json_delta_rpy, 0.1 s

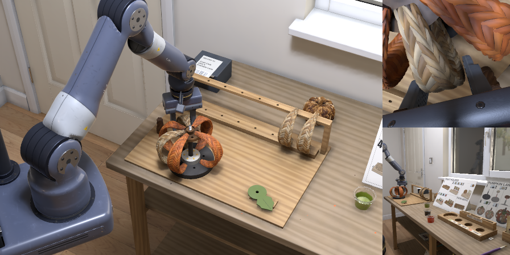R 485 207 820, 0 0 -100, -98 17 0, 47. Base. Camera -55 -1100 2115, 29 67 -68, 91 -41 -2

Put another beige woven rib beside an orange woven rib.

{"arm": {"position": {"x": 0.5, "y": 3.2, "z": 7.9}, "grip": 0.50}}
